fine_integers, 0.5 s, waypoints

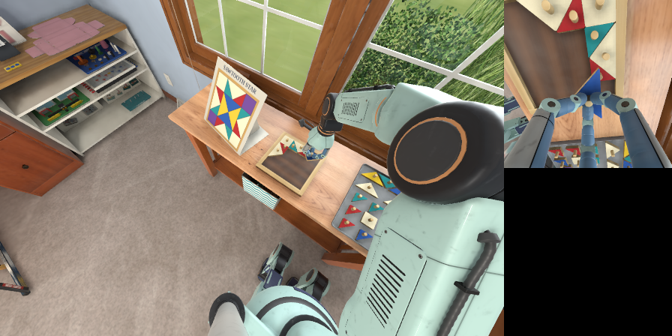R 474 267 85, 0 -1 -100, 79 -62 1, 7, tips 0 -10 146, 11 6 146, -10 6 146. Base. Camera 32 248 689, 35 27 -90, 60 -80 0
47388,26709,8518,28177,13660,-146,710,0,-1039,14641,1075,644,14598,-1024,573,14628,0,0,0

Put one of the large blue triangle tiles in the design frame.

45991,32239,5932,28331,13485,-96,0,0,-311,14235,158,91,14091,-94,36,14118,-9,-32,-1
